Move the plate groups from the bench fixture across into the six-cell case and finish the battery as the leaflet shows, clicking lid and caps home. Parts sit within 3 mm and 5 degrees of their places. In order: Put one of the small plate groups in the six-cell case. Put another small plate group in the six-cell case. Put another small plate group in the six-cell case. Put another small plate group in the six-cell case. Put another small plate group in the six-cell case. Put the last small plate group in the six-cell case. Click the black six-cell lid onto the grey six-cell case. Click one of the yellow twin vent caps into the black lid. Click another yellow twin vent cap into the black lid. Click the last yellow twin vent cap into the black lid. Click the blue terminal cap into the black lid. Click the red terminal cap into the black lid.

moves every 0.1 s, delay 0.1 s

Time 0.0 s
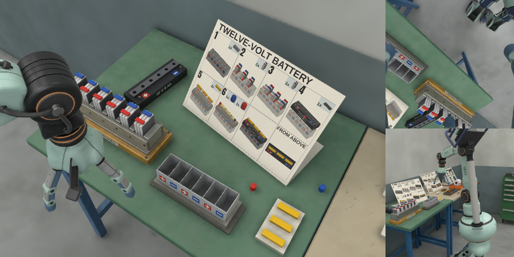C553 R453653336499600500406500534142t500418647i571541647m429541647e378573296

hold
B502498499
B506494495
B512488489
B518482484
B524477480
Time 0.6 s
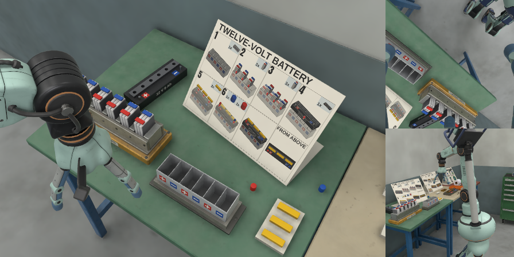C553 R459653337500600500407500537142t500418647i571541647m429541647e384573299

B528472476
B531469474
B534465471
B535464469
B535464469
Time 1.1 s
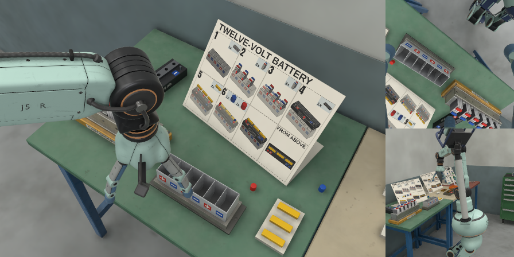C553 R487654338499600500411499546142t500418647i571541647m429541647e407573308

B535465470
B534466471
B531469473
B527473477
B523477480
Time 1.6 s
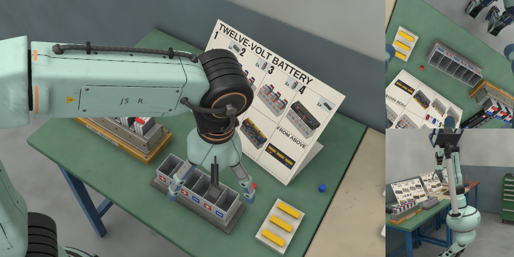C553 R514654337499600500417499555142t500418647i571541647m429541647e432573315

B518482484
B512488489
B506494495
hold
hold
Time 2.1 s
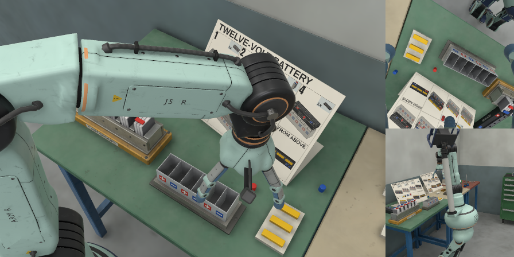C553 R523654335499600500419499558142t500418647i571541647m429541647e440573317

hold
hold
Rt500501500i499499500m501499500
Rt500504500i496498501m504498501
Rt500504500i484491505m516491505
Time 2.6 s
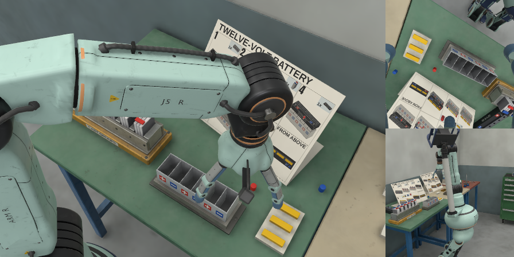C553 R523654335500600500419499558142t500420647i569540647m431540647e440573317

Rt500504500i484491505m516491505
Rt500502500i484491504m516491504
Ri484491502m516491502
Ri484491501m516491501
Ri484491500m516491500
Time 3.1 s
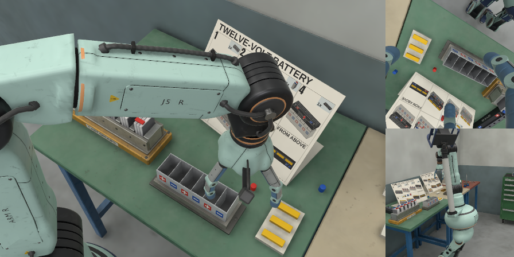C553 R523654335500600500419499558103t500424647i545526653m455526653e440573317

Ri485491499m515491499
Rt500499500i488493498m512493498
Rt500498500i491495498m509495498
Rt500497499i493496497m507496497
Rt500497499i495497497m505497497
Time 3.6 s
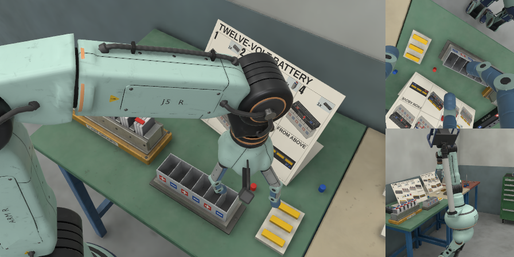C553 R523654335500600500419499558078t500422647i527515650m473515650e440573317

R499501502500501500500i495497497m505497497
R494504510500505500500
R487508520500511500500
R479513532500518500500i499499499m501499499
R473516541500523500500
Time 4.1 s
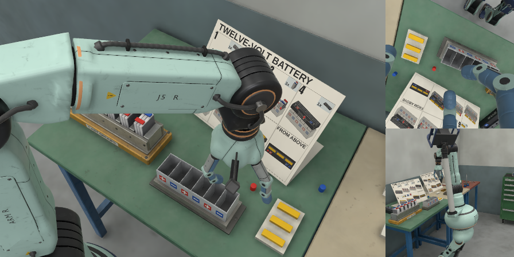C553 R517657344500600500429500571071t500420646i522513647m478513647e438573316

R470518546500526500500
R468520550501528500500
R468520551501529500500
R468520550502528500500
R467521551502529500500
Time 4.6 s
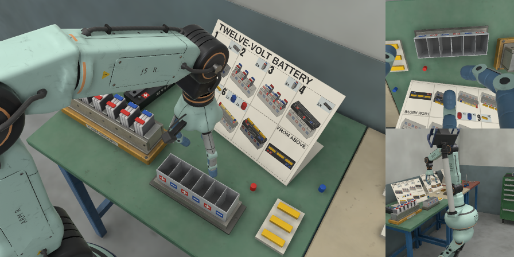C553 R501668370501600499473501596070t500420646i521512647m479512647e441573315

R466521552501529501500
R467520551502528501500
R467521551502529501500
R468520550502528501500
R468520551501528501500
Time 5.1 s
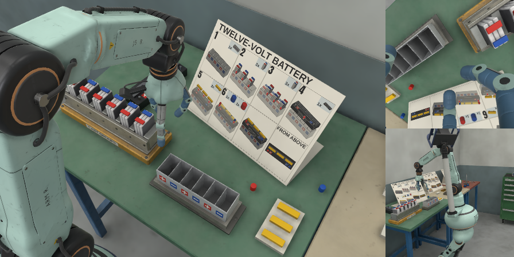C553 R483679398500600499527501596070t500420646i521512647m479512647e449576329

R470520547501526501500
R474521540502522500500
R484521525502514500500
R493520512501507501500
R498512504
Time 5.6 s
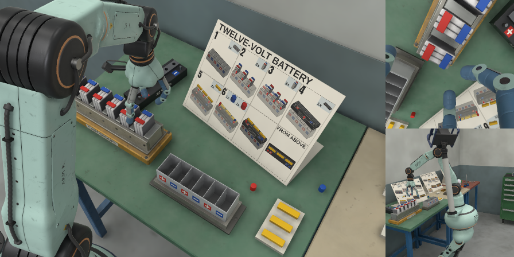C553 R472690415500600499557500582070t500420646i521512647m479512647e451582344

hold
hold
hold
R501508499
R501516499
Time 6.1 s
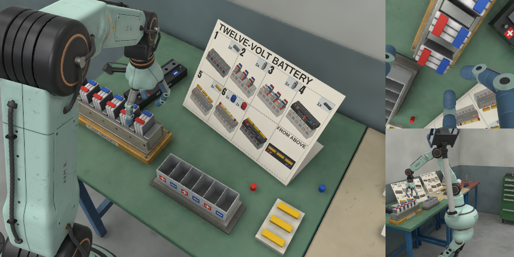C553 R472691415500600500557500582070t500420646i521512647m479512647e452582345

R500519499
R500519499
R500517500
R500514500
R500508500
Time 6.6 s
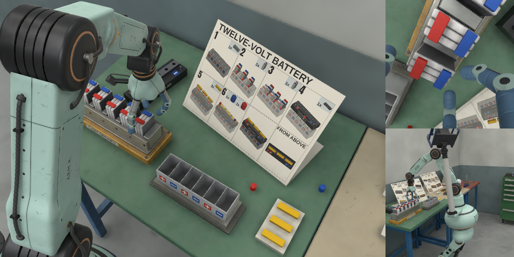C553 R472701415500600500557500582070t500420646i521512647m479512647e453584349

hold
hold
hold
Rt500521501i490494500m510494500
Rt500525501
Rt500522500i489494500m511494500
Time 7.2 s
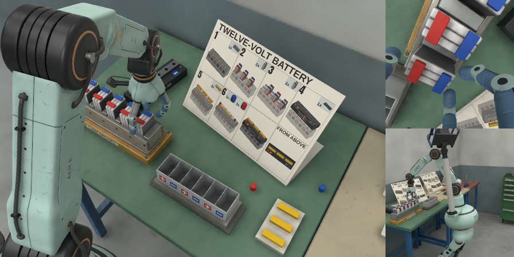C553 R472702415500600500557500582049t500437647i515508647m485508647e453585350

Ri495497500m505497500
Ri494496496m506496496
Rt500518499i483488488m516488488
Rt500529497i475483479m525483479
Rt500532495i477482480m523482480
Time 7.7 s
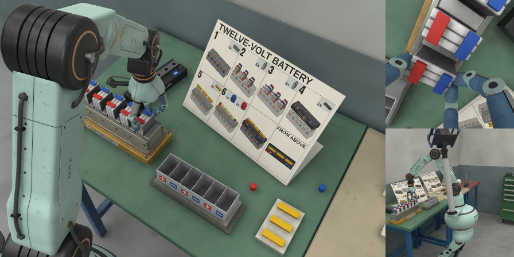C553 R472702415500600500557500582037t500441647i506507644m493507644e453585350

Rt500532495i481483483m519483483
Rt500531496i482482484m518482484
hold
hold
Ri483481484m518481484
hold
R499498500
Ri484480484m516481484
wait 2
R500486500
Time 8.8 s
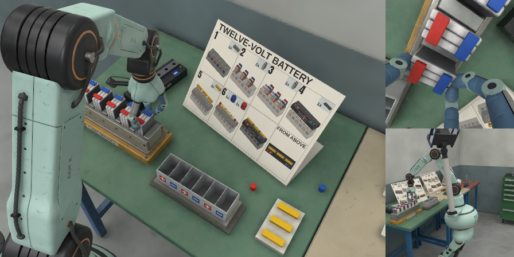C553 R472702415500600500557500582035t500441646i506507644m494507644e453585350

R500471500500500500500i485480485m515480485
R500458499
R503452496
R516462482t500531496i486480486m514480486
R531476468
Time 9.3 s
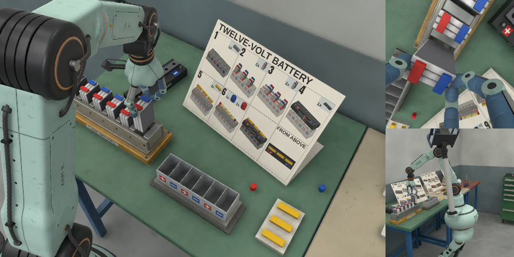C553 R474683412500600501557499582035t500441646i506506644m494506644e451579338

R540490458
R544498454t500531496i487480486m513480486
R544502454499500499500
R545503453i488480486m512480486
R545503452
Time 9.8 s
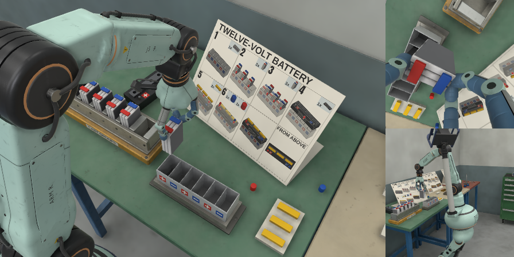C553 R497682388500600501557499582035t500440646i506506644m494506644e451576327

R545502452i489479487m511479487
R542502456
R538503460
R526508473i490480488m510480488
R515511485
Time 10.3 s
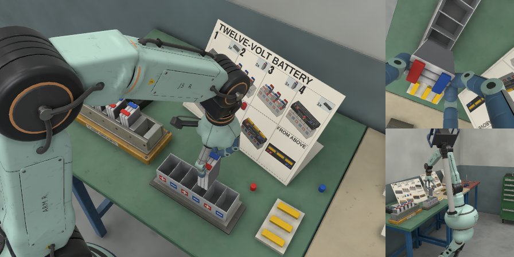C553 R517684366500600502557499582035t500440646i506505644m494505644e455576325

R505508494
Ri491479488m509479488
R500499500
hold
hold
hold
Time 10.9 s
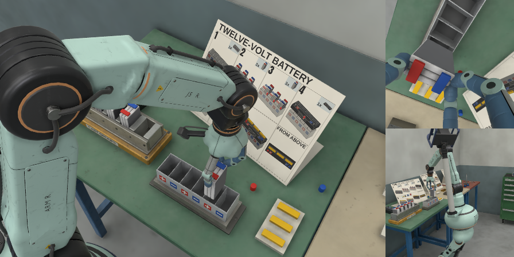C553 R519687364501600501557499582035t500439646i506505644m494505644e456577326

R500499500
hold
R500499500
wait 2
R501507500499500501500
R502516500
R502522500
R501524500
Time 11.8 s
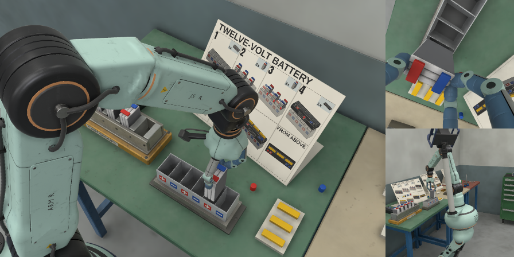C553 R520692364500600500557500582035t500439646i506505644m494505644e460578328

R499530500
R500532500
R500529500t500532496i491480489m508480489
R500523500
R500511500
